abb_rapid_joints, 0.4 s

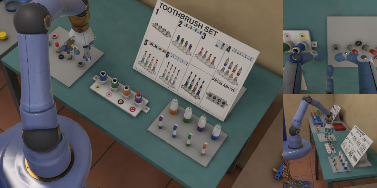R joints -41 26 -19 106 11 50 -43, 457 189 942, -1 0 -100, 50 86 -1, 26, tips 0 -21 133, 18 11 133, -18 11 132. Torso joints 530. Base. Camera -285 -560 2186, 48 31 -82, 58 -81 4
MoveAbsJ [-40.8,26.2,-19.1,106.2,10.8,50.0,-43.3], vmax, fine, tool0;
g_MoveTo 26.5;
Set_thumb [0.0,-21.1,132.7];
Set_index [18.5,10.7,132.6];
Set_middle [-18.3,10.9,132.5];
Set_torso [529.9];
Set_base [0.0,0.0,0.0];

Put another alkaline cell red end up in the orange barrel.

MoveAbsJ [-47.2,33.5,-18.1,97.8,13.2,51.0,-36.4], vmax, fine, tool0;
g_MoveTo 26.1;
Set_index [18.9,11.2,132.7];
Set_middle [-18.7,10.8,132.9];
Set_base [0.0,0.1,0.0];
